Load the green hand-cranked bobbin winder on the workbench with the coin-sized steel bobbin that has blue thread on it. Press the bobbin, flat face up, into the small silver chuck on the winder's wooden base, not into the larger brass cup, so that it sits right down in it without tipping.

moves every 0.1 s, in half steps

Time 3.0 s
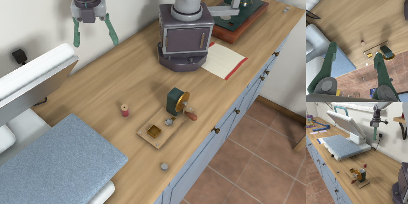C550 R458610399500600499600500509100

R500500500500500500460
R508504491500498500460
R519510476498494499460
R537522452498488499460
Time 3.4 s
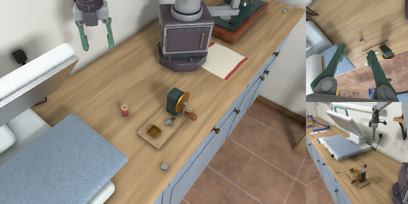C550 R460611396500600498599500512048

R554538427497480498475
R568552412496474500500
R571560407494472499500
R571564407494470499500
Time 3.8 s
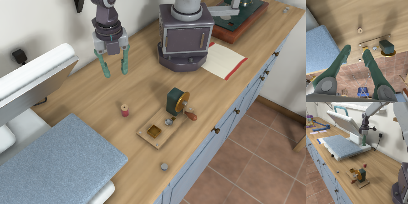C550 R475623377501600496595500530034

R570566409493468496500
R570570409493466496500
R570572409493466496500
R569576410493466496500
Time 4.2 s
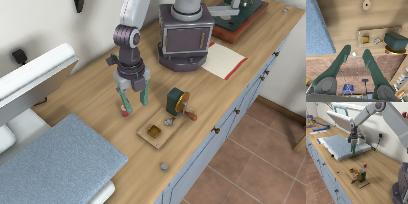C550 R490638357505600493585499553034

R565578413493466496500
R564580414493466496500
R564584414493464496500
R558584425493468496500
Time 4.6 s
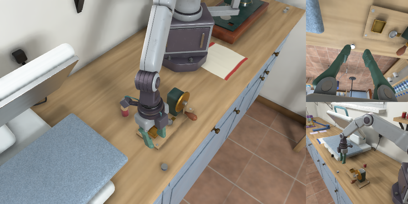C550 R504656339510599492568499573034

R545580438493472496500
R530564457495482497500
R516546477
R505526491
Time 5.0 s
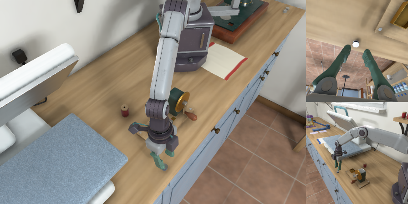C550 R510668332512599491560500580034

R499510497498500499500
hold
hold
R500502500
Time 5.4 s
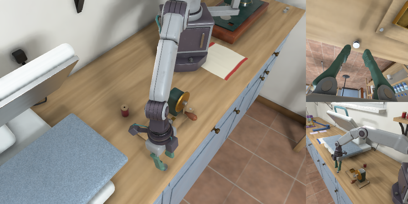C550 R510669332513599491560500580034

R500514496
R500526493
R499532495
R499532497
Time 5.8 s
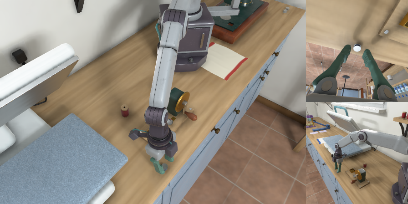C550 R510674331513599491560500580034

R499524497
R501516498
R500508500
hold
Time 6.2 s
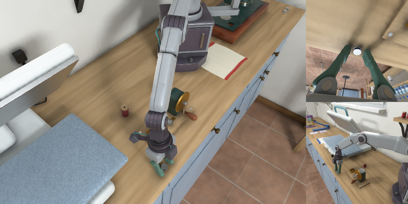C550 R510677331513599491560500580034

hold
hold
R500500500500500500480
hold
hold
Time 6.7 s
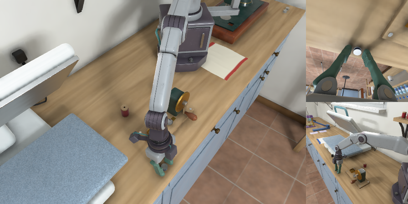C550 R510677331513599491560500580024

hold
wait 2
R500500500500500500494
hold
hold
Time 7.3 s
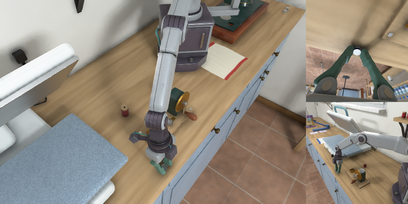C550 R510677331513599491560500580019

R500484500500494500500
R501464505500486500500
R501440522500470500500
R502428540500452500500
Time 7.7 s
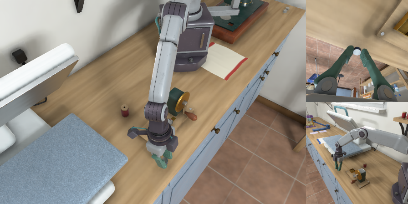C550 R510668334514599492546501589019

R503432558503440499500
R504446572503432499500
R505462582503430499500
R507476587501428498500
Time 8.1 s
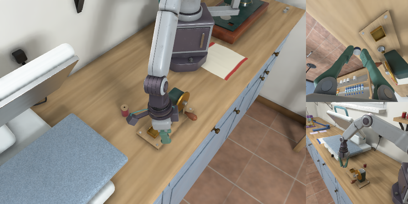C550 R511657349515599500499500600019

R506490589501428498500
R507502587503430499500
R509514579502438501500
R512524567502450501500
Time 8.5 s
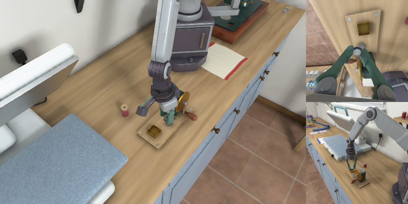C550 R513659367513599507453500588019

R511526545503470499500
R507522523
R504512509500498500500
hold
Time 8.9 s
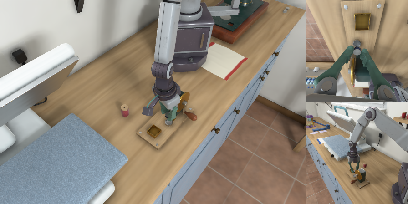C550 R514663372513599509445500583019

R500500500
hold
R500504500
R502514501
R504526500
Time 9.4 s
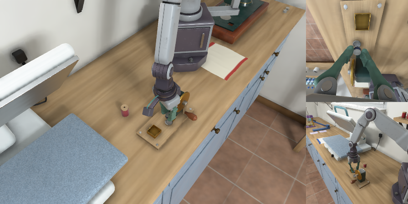C550 R514664372513599509445500583019

R506532501
R505530503
R502524501
R500516500
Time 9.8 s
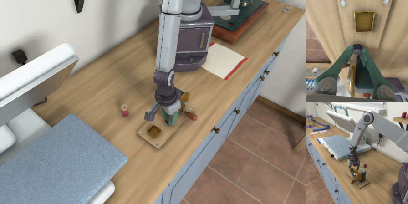C550 R515670372513599509445499583019

R500508500
R500502500
hold
hold
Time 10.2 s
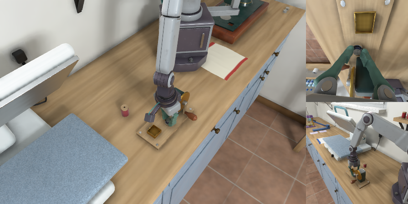C550 R515671372513599509445500583019

R500500500
R500502500
R499506502
R499508502
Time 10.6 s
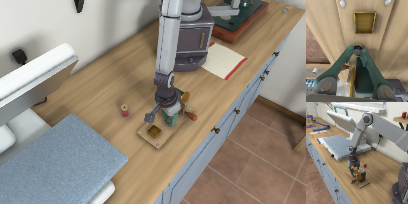C550 R515672372513599509445500583019

R500506500
hold
hold
R500500500
hold
